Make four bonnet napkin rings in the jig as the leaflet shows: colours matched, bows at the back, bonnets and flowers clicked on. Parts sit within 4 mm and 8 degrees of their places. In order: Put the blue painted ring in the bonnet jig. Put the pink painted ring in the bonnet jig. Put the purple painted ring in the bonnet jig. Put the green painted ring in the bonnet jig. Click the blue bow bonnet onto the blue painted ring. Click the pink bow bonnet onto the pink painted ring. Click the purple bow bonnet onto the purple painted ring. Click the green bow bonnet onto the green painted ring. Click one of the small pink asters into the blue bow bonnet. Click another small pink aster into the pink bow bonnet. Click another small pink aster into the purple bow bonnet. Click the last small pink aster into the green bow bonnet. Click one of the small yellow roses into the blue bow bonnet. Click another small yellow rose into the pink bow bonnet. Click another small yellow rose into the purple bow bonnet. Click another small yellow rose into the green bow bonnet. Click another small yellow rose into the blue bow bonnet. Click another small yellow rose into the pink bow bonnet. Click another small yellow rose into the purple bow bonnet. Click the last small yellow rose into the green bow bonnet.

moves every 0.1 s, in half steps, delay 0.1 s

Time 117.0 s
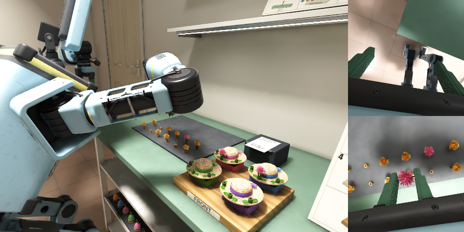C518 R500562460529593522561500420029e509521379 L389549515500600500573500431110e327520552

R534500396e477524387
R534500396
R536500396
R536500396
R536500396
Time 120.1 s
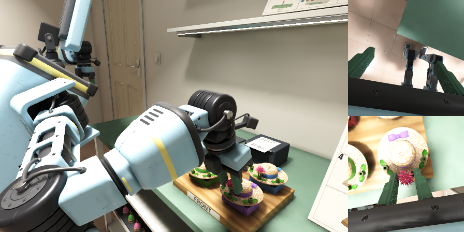C518 R537574352531593519561496421029e457551307 L389549515500600500573500431110e327520552

hold
hold
hold
R500508500
R502516502e502508502
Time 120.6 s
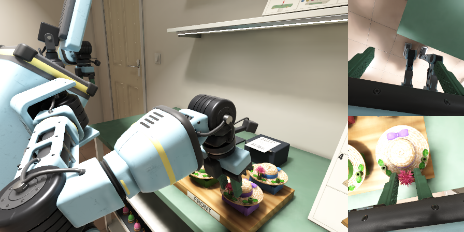C518 R537576352531593519561496421029e456551307 L389549515500600500573500431110e327520552

R504520503
R504526503
R505526505
R505524505
R505514505
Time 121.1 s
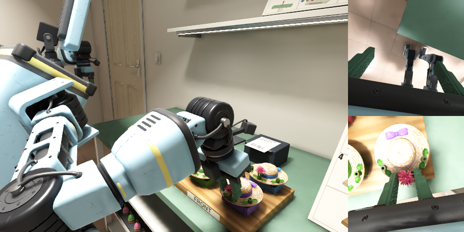C518 R537577352532593519560495420029e455552307 L388549515500600500573500431110e327520552

R504504503
R502496502
R500490502
R500488502500500500500
hold
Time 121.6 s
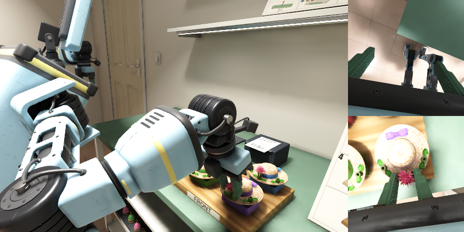C518 R537576352531593518560495421029e456551307 L389549515500600500573500431110e327520552

hold
hold
R500506500
R500512500
hold
R500502502500500500514
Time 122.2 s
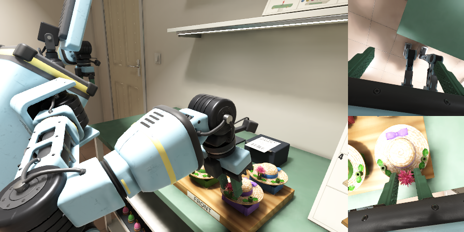C518 R537576352531593518561496421029e456551307 L389549515500600500573500431110e327520552

hold
hold
hold
hold
hold
R499478504e508504503
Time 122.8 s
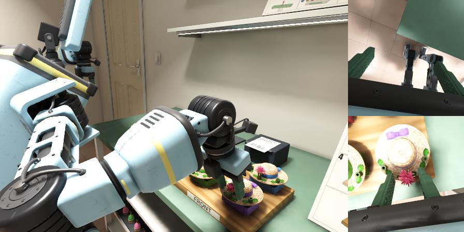C518 R537577352531593518561496421043e456551307 L389549515500600500573500431110e327520552

R498456516
R492452549
R485460583500500500503
R482474604e548484519
R479490610502500502500e556486529
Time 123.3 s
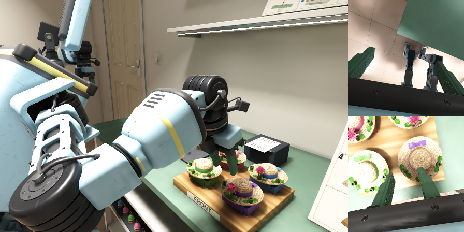C518 R535567365531593518560495420046e462548309 L389549515500600500573500431110e327520552

R479498612e558484531
R481500610
R481502610502498502500
R479500612
R479500612
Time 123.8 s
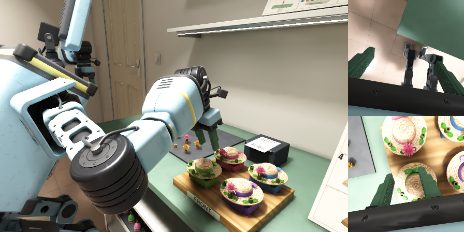C518 R529566395530594519561497421046e478543319 L389549515500600500573500431110e327520552

R481500612502500500500
R479502612504500501500
R479502610
R481500610
R481502610502500502500e552474593 Le500500500
